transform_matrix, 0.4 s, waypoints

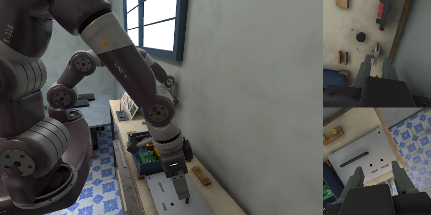R 373 -290 1003, 29 -9 -95, -31 -95 -1, 61. L 542 207 931, 0 1 -100, 100 1 0, 26. Base. Camera 196 -556 1336, 36 85 -38, 93 -37 5
right matrix: 0.906 -0.306 0.291 0.373 -0.293 -0.952 -0.086 -0.290 0.304 -0.008 -0.953 1.003; gripper: 0.061
left matrix: -0.012 1.000 0.001 0.542 1.000 0.012 0.007 0.207 0.007 0.002 -1.000 0.931; gripper: 0.026
base: 0.000 0.000 0.000

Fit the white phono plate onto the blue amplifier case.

right matrix: 0.907 -0.305 0.290 0.374 -0.293 -0.952 -0.086 -0.289 0.303 -0.007 -0.953 1.002
left matrix: 0.003 1.000 -0.001 0.541 1.000 -0.003 0.008 0.207 0.008 -0.001 -1.000 0.906; gripper: 0.019
